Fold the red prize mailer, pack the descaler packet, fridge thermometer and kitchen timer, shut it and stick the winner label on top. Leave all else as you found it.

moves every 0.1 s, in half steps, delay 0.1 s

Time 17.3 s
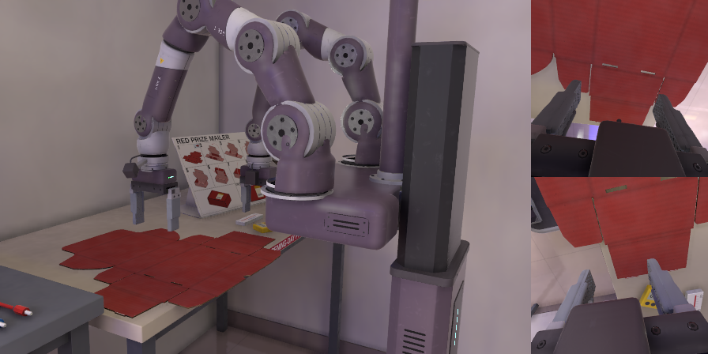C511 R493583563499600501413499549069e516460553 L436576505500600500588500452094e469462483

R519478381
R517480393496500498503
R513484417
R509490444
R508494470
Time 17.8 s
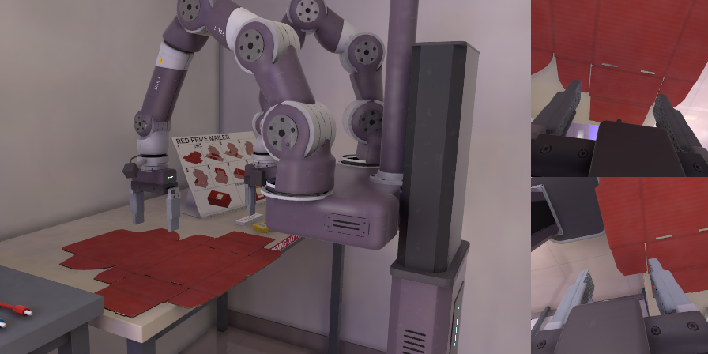C511 R498577532500600501413499550072e521454533 L436576505500600500588500452094e469462483

R505498490498500500500
hold
hold
hold
hold
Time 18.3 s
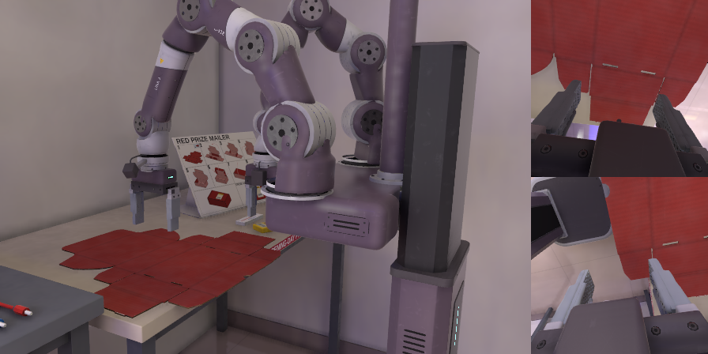C511 R498577529500600500413500550072e522454531 L436576505500600500588500452094e469462483

hold
R502500500
hold
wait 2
R496504496502500502500 L505516518508500497500
R489508489504500504500 L508536541517500491500
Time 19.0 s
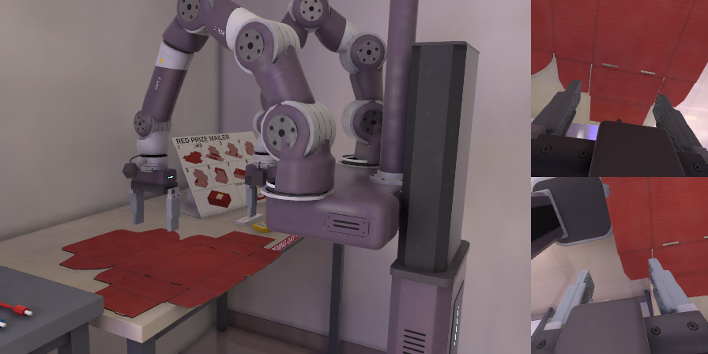C511 R498577529500600500413500550072e521454531 L436576505500600500588500452094e469462483

R479512485505500508500 L510554561525500486500
R473516480507502510500 L515566575531500484500
R471522476507502512500 L515570575531500484500
R468524474509502515500 L512568565529500486500
R464524472511502517500 L508558541521500491500
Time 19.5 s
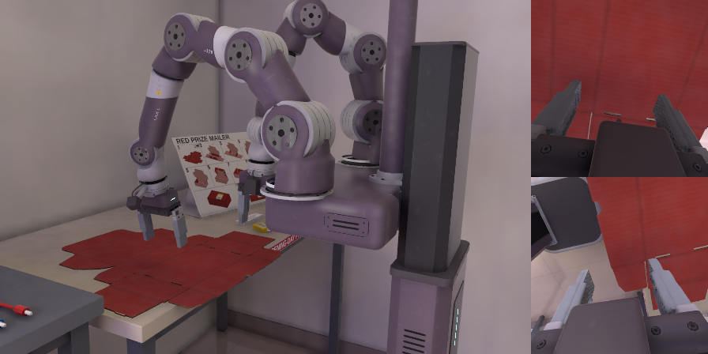C511 R492582524492600506414490550072e520459526 L439592521513597521587499451094e461477489

R460526471511502517500 L503546514
R460526469511502517500 L502528502504500500500
R462526470511500517500 L502514500
R464524472509500517500 L502508500
R466520474509502515500 L502506500
